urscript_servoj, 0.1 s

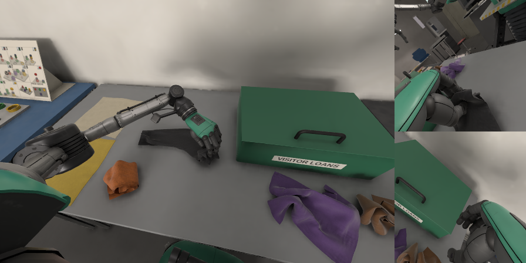R joints 80 99 -49 120 97 -71 12, 427 -374 283, 0 0 -100, 98 21 0, 47, tips 15 16 124, 21 78 125, 4 78 125, -13 78 122, -27 80 109. L joints 56 43 -57 84 122 -86 -90, 428 106 45, -19 -35 -92, 43 81 -40, 1, tips 16 -43 122, 21 -60 125, 3 -59 125, -13 -55 122, -28 -56 110. Torso joints 230. Base. Head 19 40. Camera 141 27 479, 62 25 -74, 32 -95 -5
servoj([1.3907, 1.7318, -0.8633, 2.1006, 1.6868, -1.2469, 0.2107]) # right
rq_move(131) # right
set_thumb([0.015, 0.016, 0.124]) # right
set_index([0.021, 0.078, 0.125]) # right
set_middle([0.004, 0.078, 0.125]) # right
set_ring([-0.013, 0.078, 0.122]) # right
set_little([-0.027, 0.080, 0.109]) # right
servoj([0.9851, 0.7587, -0.9949, 1.4653, 2.1224, -1.4963, -1.5623]) # left
rq_move(252) # left
set_thumb([0.016, -0.043, 0.122]) # left
set_index([0.021, -0.060, 0.125]) # left
set_middle([0.003, -0.059, 0.125]) # left
set_ring([-0.013, -0.055, 0.122]) # left
set_little([-0.028, -0.056, 0.110]) # left
set_torso([0.230])
set_base([0.000, 0.000, 0.0000])
set_head([0.3309, 0.7004])

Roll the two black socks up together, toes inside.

servoj([0.9766, 0.7448, -0.9656, 1.3922, 2.1886, -1.5527, -1.6053]) # left
rq_move(255) # left
set_thumb([0.017, -0.054, 0.117]) # left
set_index([0.020, -0.049, 0.122]) # left
set_middle([0.004, -0.054, 0.123]) # left
